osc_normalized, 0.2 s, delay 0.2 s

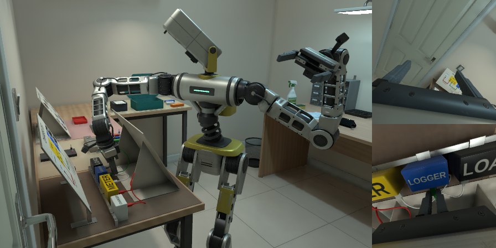R 375 -276 42, -19 11 -98, -53 -85 1, 12. L 339 406 514, 91 -41 -10, -34 -85 40, 110. Base. Camera 1191 522 581, -84 -46 -28, -49 87 2

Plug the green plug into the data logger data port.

[0.041, -0.026, 0.002, 0.000, 0.000, 0.007, 1.00, 0.000, 0.000, 0.000, 0.000, 0.000, 0.000, -1.00, 0.000, 0.000, 0.000]
